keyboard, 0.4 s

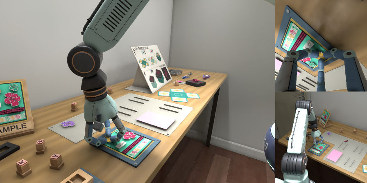R -80 296 437, 16 98 13, -92 10 38, 14, tips 0 -15 133, 13 8 132, -13 7 132. Base. Camera 308, 1 31 95, 100 -2 0

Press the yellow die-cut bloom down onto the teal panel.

> a3 f1 w1 k3 q7 j2
